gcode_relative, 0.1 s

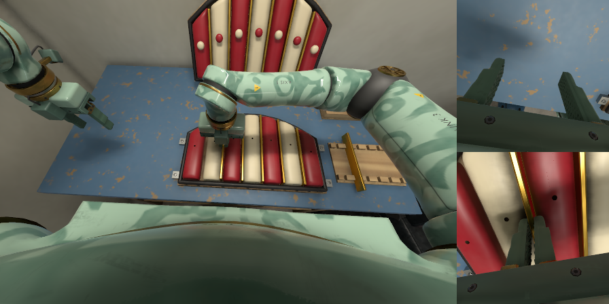R 374 30 51, 0 0 -100, 0 -100 0, 6. L 375 380 126, 0 0 -100, 0 -100 0, 68. Base. Head 3 66. Camera 156 3 472, 41 2 -91, 5 -100 0

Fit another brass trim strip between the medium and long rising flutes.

T1 G91 G1 X0.1 Y0.0 Z-1.7 A0.0 B0.0 C0.0 S0.0
